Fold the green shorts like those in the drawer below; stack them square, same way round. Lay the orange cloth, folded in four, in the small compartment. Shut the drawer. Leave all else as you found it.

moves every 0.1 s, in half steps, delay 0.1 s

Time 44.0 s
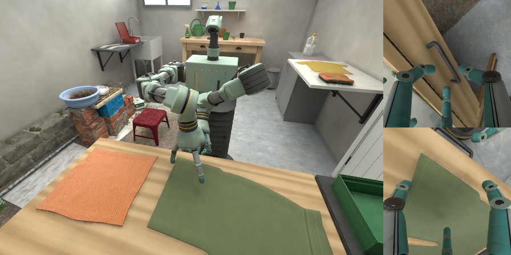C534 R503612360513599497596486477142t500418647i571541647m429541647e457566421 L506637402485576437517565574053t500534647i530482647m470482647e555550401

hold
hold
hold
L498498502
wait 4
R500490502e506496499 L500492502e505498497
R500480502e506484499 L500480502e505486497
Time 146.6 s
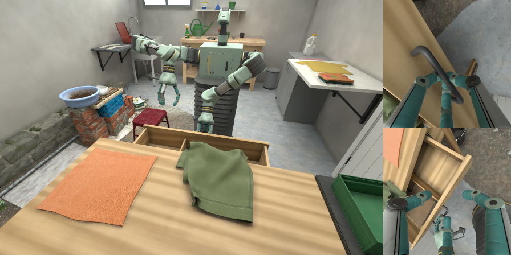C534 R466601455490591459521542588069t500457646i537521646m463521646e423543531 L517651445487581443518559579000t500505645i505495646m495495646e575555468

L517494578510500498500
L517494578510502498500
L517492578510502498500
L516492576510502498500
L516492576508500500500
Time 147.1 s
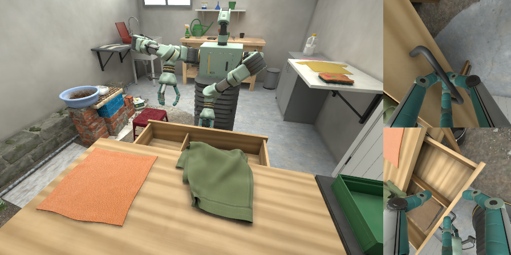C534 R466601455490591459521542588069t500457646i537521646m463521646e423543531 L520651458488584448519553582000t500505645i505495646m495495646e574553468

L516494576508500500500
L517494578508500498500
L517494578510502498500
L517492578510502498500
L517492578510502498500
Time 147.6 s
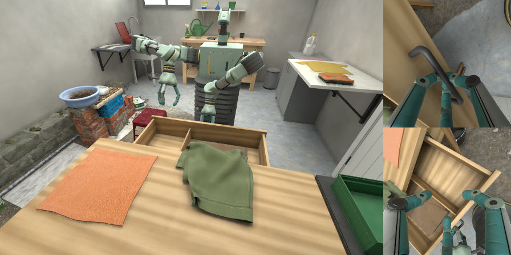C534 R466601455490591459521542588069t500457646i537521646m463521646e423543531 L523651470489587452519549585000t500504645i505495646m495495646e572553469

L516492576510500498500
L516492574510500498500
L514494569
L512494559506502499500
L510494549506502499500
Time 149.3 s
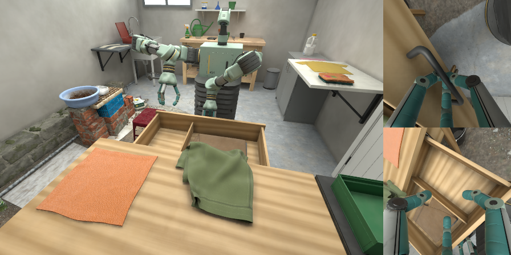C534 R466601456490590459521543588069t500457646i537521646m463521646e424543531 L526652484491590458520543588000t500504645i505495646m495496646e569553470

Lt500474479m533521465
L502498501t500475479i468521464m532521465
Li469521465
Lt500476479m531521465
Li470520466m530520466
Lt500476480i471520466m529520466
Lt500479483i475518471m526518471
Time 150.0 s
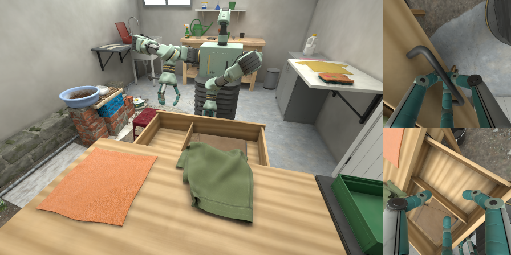C534 R466601456490591459521543588069t500457646i537521646m463521646e424543531 L526652483491590458520543588000t500506643i505497644m495498644e569554470

Lt500497494i493508488m508508488
Lt500521501i519493501m482493501
Lt500529503i530486504m470486504
Lt500528504i530486505m469485505
Lt500515502i519489503m481489503
Lt500504501i505496501m494496501
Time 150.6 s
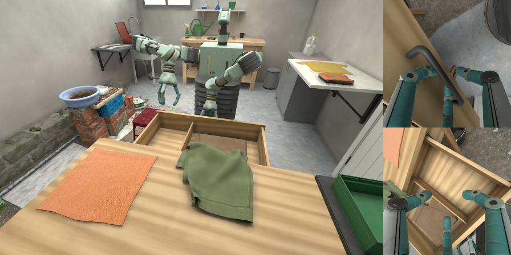C534 R466601456490590458521543588069t500457646i537521646m463521646e424543531 L526652484491590458520543588053t500535645i532486646m468485646e569553470

Li499499500m501499500
Lt500498501i497500500m503500500
Li497500500m504500500
Li497500500
Lt500499500
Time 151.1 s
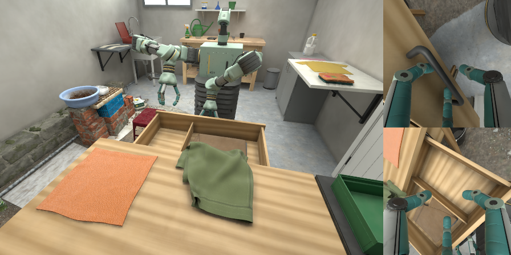C534 R466601456490590459521543588069t500457646i537521646m463521646e424543531 L526652484491590458520543588055t500535647i532483647m468483647e569553470

Lm502500500
Lt500499500i499500500
Li499500500
hold
Lt500499500i498500500m501500500
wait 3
L502480510
L502462518
L502440518500502502500
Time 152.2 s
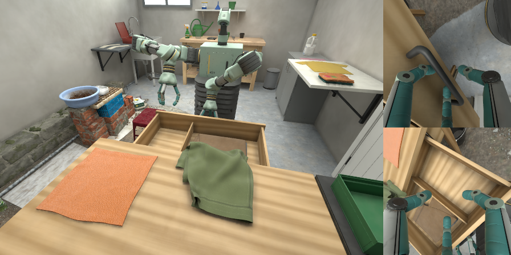C534 R466601456490590459521543588069t500457646i537521646m463521646e424543531 L526650484491591459520542588050t500533647i528483647m471483647e569552470

L503428512500500502500
L503414503503494503500
L502404500505484505500
L501398494508476508500
L500398490509472512500t500504500i504498500m497498500
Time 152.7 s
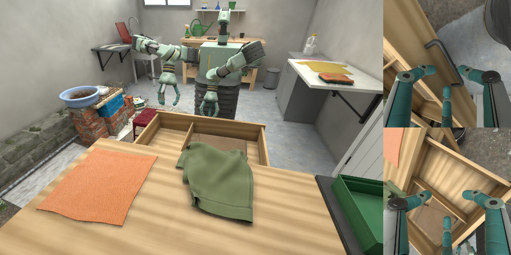C534 R466601456490590459521543588069t500457646i537521646m463521646e424543531 L526634486490591460515541590050t500533647i528483647m471483647e576538472

L499414486510468514500t500510500i509495500m492495500
L501432485510468514500m492496500
L503454485507468513500
L503468485503468514500
L504476483501466514500i501500500
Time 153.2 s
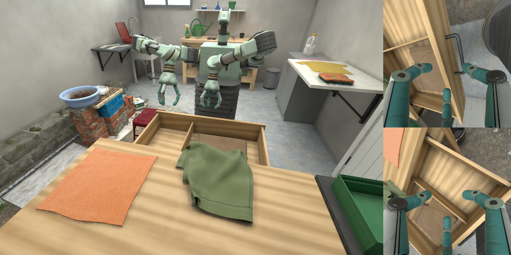C534 R466601456490590459521543588069t500457646i537521646m463521646e424543531 L526618483490593464490535593068t500543647i537478647m464479647e585532472

L506478482502466516500
L509480479502466516500
L511482479502468516500
L513482476502468516500
L511482477502468516500
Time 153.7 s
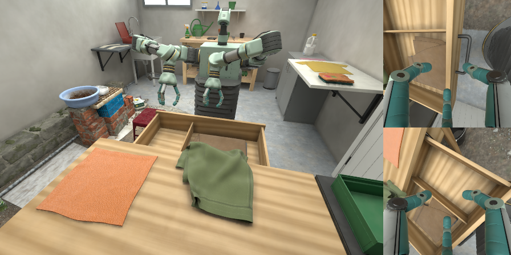C534 R466601456490590459521543588069t500457646i537521646m463521646e424543531 L527614478489592463463531588069t500543647i537479647m463479647e591532471

L513482476502466516500
L515484476501466514500
L517486475499466515500
L516486473499468515500
L516486473500468516500
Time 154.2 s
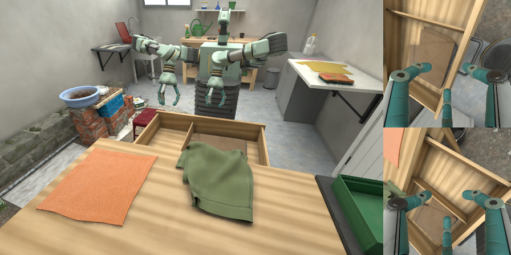C534 R466601456490590459521543588069t500457646i537521646m463521646e424543531 L530611473488591461440525576069t500543647i537479647m463479647e598534470

L516486472502468516500
L516488473502466516500
L516490473502466516500
L516490473502466516500
L516490472502468516500
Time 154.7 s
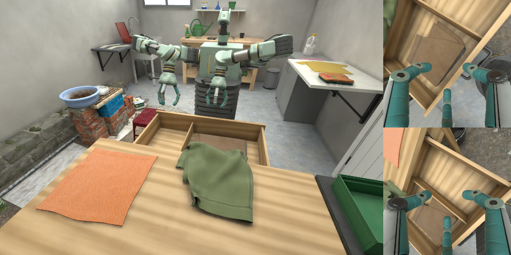C534 R466601456490590459521543588069t500457646i537521646m463521646e424543531 L533609467487590459420516558069t500543647i537479647m463479647e604536469

L516492472501468514500
L516492473501468514500
L514494474501468514500
L512494474502468516500
L512494474502466516500
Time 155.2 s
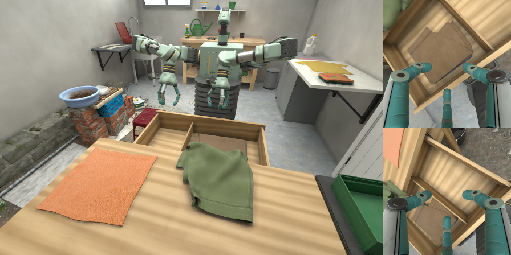C534 R466601456490590459521543588069t500457646i537521646m463521646e424543531 L535608460488590457408505538069t500543647i537479647m463479647e609539468

L511494477502466516500
L511496477499466515500
L509496479499468515500
L507498480500468516500
L507498480500470518500
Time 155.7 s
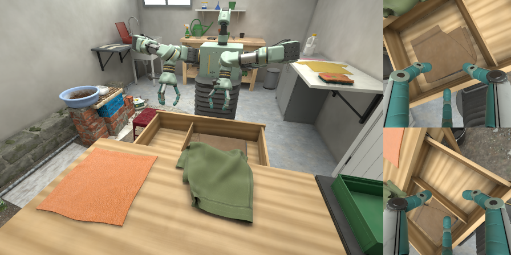C534 R466601456490590459521543588069t500457646i537521646m463521646e424543531 L537607455488588455401494514069t500543647i537479647m463479647e612541468

L507498480499470521500
L507498480499470523500
L506498482499470523500
L506498482499472523500
L506498482499472523500
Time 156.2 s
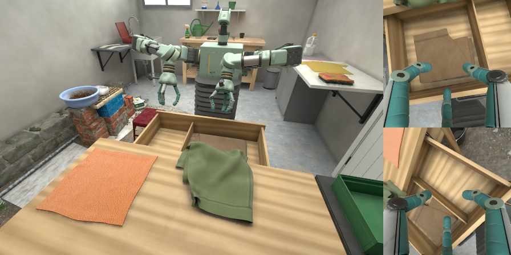C534 R466601456490590459521543588069t500457646i537521646m463521646e424543531 L538607450485587452403479491069t500543647i537479647m463479647e616546467

R502498501 L506498482499472523500
R508500498498500500500 L506500482499472521500
R513502495496500501500 L506498482497472521500
R520506491492500502500 L504500483497470521500
R526508490490500502500 L504500483497470523500
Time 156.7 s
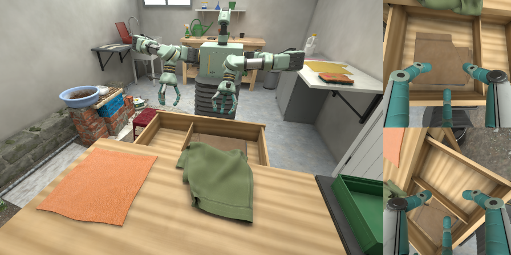C534 R467601455490590457521544587069t500457646i537521646m463521646e424544530 L539607446482583448411463472069t500543647i537479647m463479647e619551466

R532510488488500503500 L504500483499470523500
R536510485488500503500 L504500483499472523500
R539512484486500503500 L505500485499472523500
R538514485486500503500 L505500485497472521500
R538514485486500503500 L505502485499472521500
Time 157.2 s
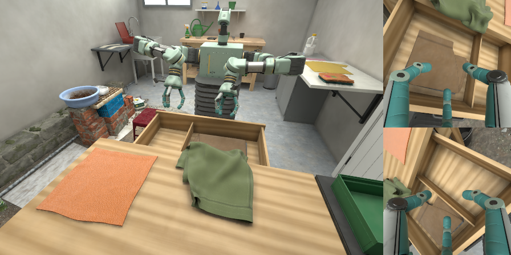C534 R474604451488586450520552583069t500457646i537521646m463521646e428545524 L540608441480580443427449454069t500543647i537479647m463479647e621556466

R538512485486500503500 L505502485499472521500
R538512485486500503500 L503502485499470523500
R538514485486500503500 L503502485497470523500
R538514485486500503500 L503504485497470523500e498510499
R536514485486500503500 L501506485499472521500e498504499
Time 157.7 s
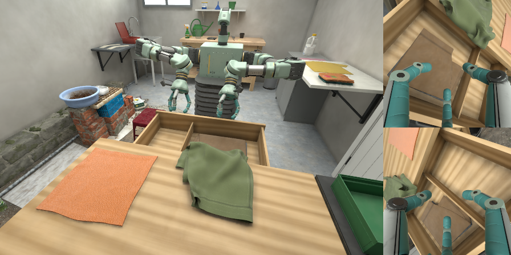C534 R482607447486580442519560578069t500457646i537521646m463521646e432547518 L540609438480576438448438441069t500543647i537479647m463479647e621560465

R536514485488500503500 L501504485499472521500e496496499
R536512485488500503500 L499504486499472521500e491498498
R536512485488500503500 L501504487499472521500e489496498
R532510486488500503500 L500506490499474521500e489494498
R526510490490500502500 L502504491498480517500e492492500
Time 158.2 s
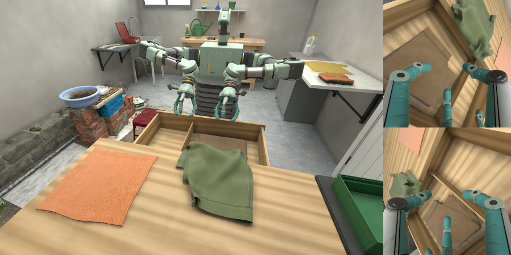C534 R490610443484574435517567572069t500457646i537521646m463521646e438550512 L540610434482573434472431433069t500543647i537479647m463479647e620559465

R520506491492500502500 L501502494499484513500e494492499
R512502497494500501500
R506500499
hold
R500498502
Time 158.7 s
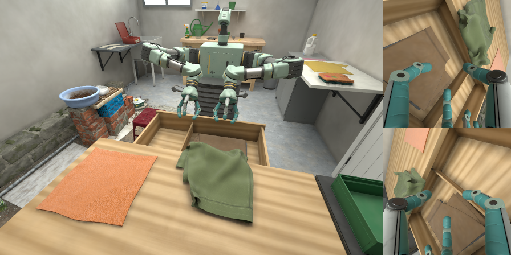C534 R493612442483571431516571569069t500457646i537521646m463521646e441551509 L540611433483571432483430431069t500543647i537479647m463479647e619557465

L500498502
hold
hold
L499498502
R499496502
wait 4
B506504500
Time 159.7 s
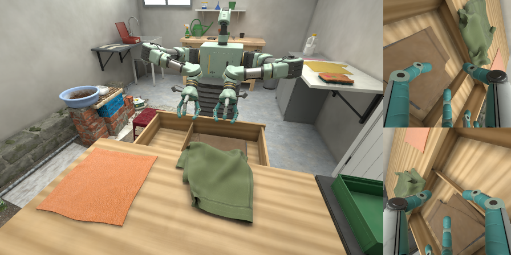C534 R492612442483571431517571569069t500457646i537521646m463521646e441551510 L540611433483571432483430431069t500543647i537479647m463479647e619557465

B517512501
B531521501
B541527502
B547530502
B547531503
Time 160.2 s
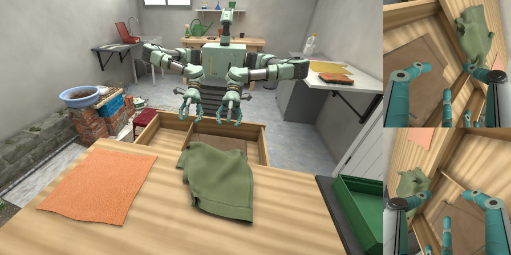C534 R498612427484571431516571569069t500457646i537521646m463521646e447551492 L546611418483571432483430431069t500543647i537479647m463479647e626558448

B543529502
L496490511498500500500 B535524501
L498492511 B525516501
B512508501
hold
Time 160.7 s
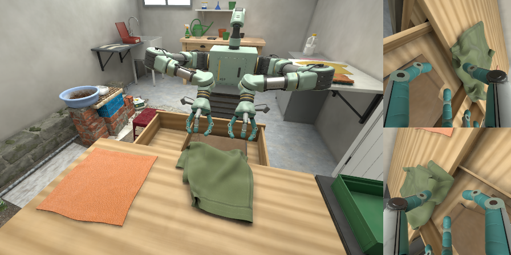C534 R507612406484571431516571569069t500457646i537521646m463521646e454550474 L555611397483571432484430431069t500543647i537479647m463479647e632557431

hold
hold
hold
hold
L502500498
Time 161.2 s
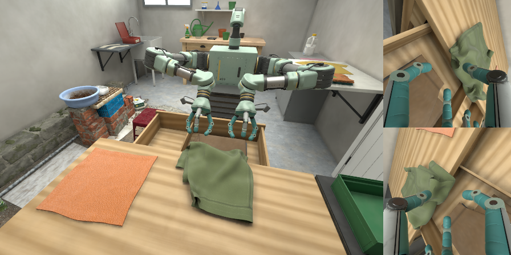C534 R506612407484571431516571569069t500457646i537521646m463521646e454551474 L554611398484571431484429431069t500543647i537479647m463479647e632557431

hold
hold
hold
hold
hold
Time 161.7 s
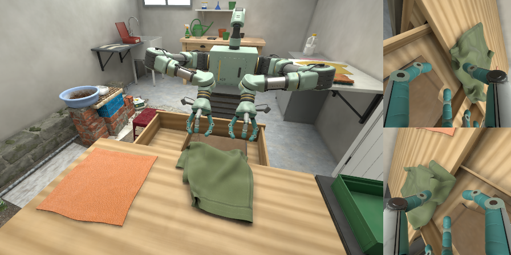C534 R507612406484571431516571569069t500457646i537521646m463521646e454551474 L554611398484571431484429431069t500543647i537479647m463479647e632557431

R502496498504500499500i499500500m501500500 L500504500t500507500i506496500m493496500
R501492494508500498500t500509499i488494498m511494498 L500508498t500508500i507496500e496500499
R501488487512500497500t500503500i497498500m503498500 L499516494e496498499
R500486482516500496500t500509499i489494498m510494498 L500520490e496498499
R499486478520500496500t500500501i502501501m498501501 L499524486e493512497
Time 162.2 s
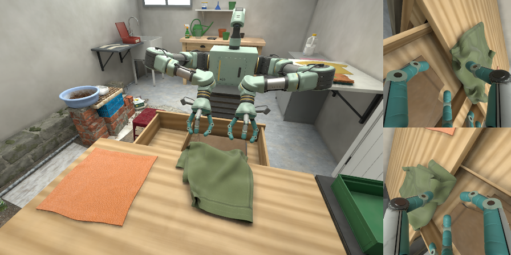C534 R507611405485574435516567572057t500462646i531518646m469518646e455550474 L554613397483571431484429431084t500550647i543475647m457475647e632557431

R500486473521500495500 L498524484
R500486471523500495500 L496524482
R500488471523500495500t500499500 L496524482
R499490469523500495500 L496518480
R499492467521500495500 L498516480
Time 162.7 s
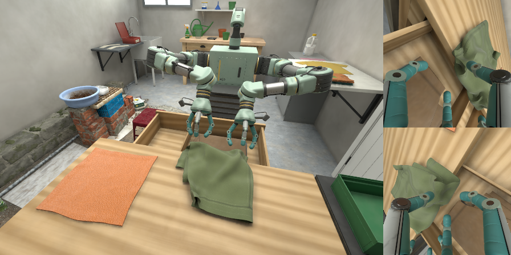C534 R506609399488585448519553582059t500462647i532519647m468519646e458548471 L553619393484571431484429431085t500551647i544475647m456475647e631561430

R499494467521502495500 L497512478
R497496468521502495500 L495508479
R496498466521502495500 L495506477
R496500466520500496500 L494506475
R496514464 L494504473
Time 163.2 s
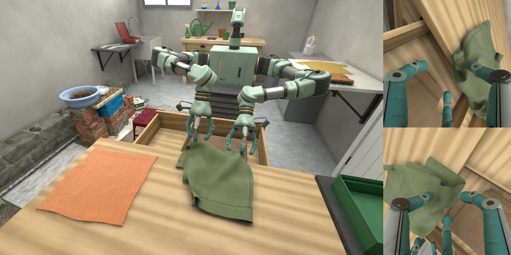C534 R506609392491592463521538590059t500462647i532519647m468519646e466549466 L552622388484571431484429431085t500551647i544475647m456475647e630564430

R496528464506500499500 L494504473
R496540472 L492502473
R496542484 L492502473
R497540495 L493498477
R498530498 L496496482
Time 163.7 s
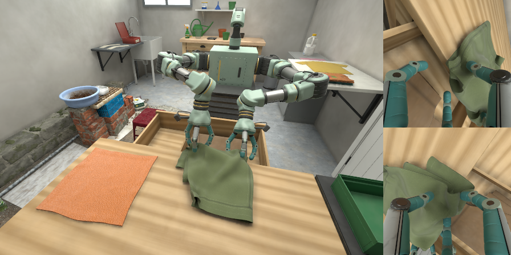C534 R505616385492594467522534592059t500462647i532519647m467519646e470554463 L550623381484571431484430431085t500551647i544475647m456475647e628566430

R498518500
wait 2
R500500502
hold
Rt500501500i499499500 Lt500499500i499500500m501500500
Rt500505500i496497500m504497500 L500498500t500495500i496503500m504502500
